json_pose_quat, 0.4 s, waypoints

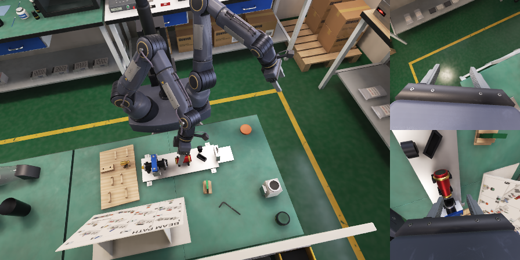R 408 22 108, 28 -33 -90, 95 -3 31, 56. L 203 540 254, 21 50 -84, 86 -50 -8, 74. Base. Camera 820 74 1049, -50 4 -87, 18 98 -6
{"right": {"position": [0.408, 0.022, 0.108], "rotation": [0.222, 0.718, 0.660, -0.010], "gripper": 0.056}, "left": {"position": [0.203, 0.540, 0.254], "rotation": [0.173, -0.835, -0.471, -0.224], "gripper": 0.074}, "base": [0.000, 0.000, 0.000]}

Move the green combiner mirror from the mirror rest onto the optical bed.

{"right": {"position": [0.456, -0.007, 0.138], "rotation": [0.074, 0.739, 0.665, 0.079]}, "left": {"position": [0.203, 0.540, 0.255]}}
